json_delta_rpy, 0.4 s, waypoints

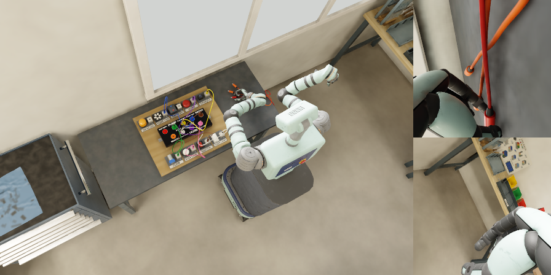R 269 -521 1059, -25 -4 -97, 17 -99 0, 11, tips 13 23 104, 13 55 105, 5 37 62. L 535 -25 830, 26 69 -68, -94 35 0, 10, tips 12 -23 104, 12 -56 105, 5 -36 62. Base. Camera -154 722 2694, 26 -22 -94, -47 -88 7

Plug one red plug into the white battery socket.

{"right": {"position": {"x": 0.4, "y": 0.0, "z": 0.0}, "thumb": {"thumb_x": -0.3, "thumb_y": 0.2, "thumb_z": -0.2}, "index": {"index_x": -0.5, "index_y": 0.7, "index_z": -0.2}, "middle": {"middle_x": 0.0, "middle_y": 0.1, "middle_z": 0.0}}, "left": {"position": {"x": 0.0, "y": 0.7, "z": -1.4}, "rotation": {"roll": -0.1, "pitch": 0.1, "yaw": 0.0}, "grip": 0.00, "thumb": {"thumb_x": 0.3, "thumb_y": -6.5, "thumb_z": 0.1}, "index": {"index_x": 1.1, "index_y": 10.0, "index_z": -0.3}, "middle": {"middle_x": -0.1, "middle_y": -0.1, "middle_z": 0.2}}, "base": {"forward": 0.0, "left": 0.1, "turn_left": 0.0}}
